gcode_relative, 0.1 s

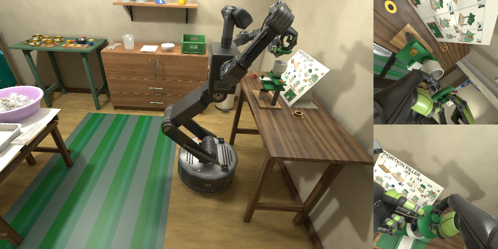R 370 1 1158, 1 2 -100, 99 -13 1, 17, tips 15 31 124, 24 63 126, 6 62 125, -10 42 56, -22 42 51. L 369 42 1140, 0 -98 20, -2 20 98, 28, tips 15 -25 124, 24 -68 126, 7 -68 125, -10 -40 66, -21 -39 59. Base. Camera -157 -1244 1476, -2 80 -60, 100 5 3

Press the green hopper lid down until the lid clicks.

T1 G91 G1 X0.0 Y0.0 Z0.0 A0.0 B0.0 C0.0 S2.0
T2 G91 G1 X-1.1 Y15.5 Z-0.6 A0.0 B0.0 C0.0 S28.3
